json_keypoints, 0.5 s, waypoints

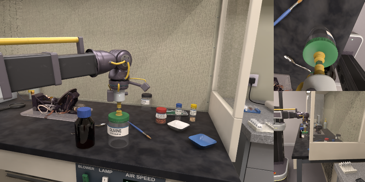R 470 497 110, 0 0 -100, 31 -95 0, 0. Camera 613 -92 337, -13 97 -22, 99 14 3
{"arm": {"points": [470.2, 496.5, 230.4, 467.1, 506.1, 110.4, 473.3, 487.1, 110.4]}}

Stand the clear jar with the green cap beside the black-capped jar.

{"arm": {"points": [468.1, 518.5, 256.9, 465.1, 528.3, 136.9, 471.3, 509.3, 136.9]}}
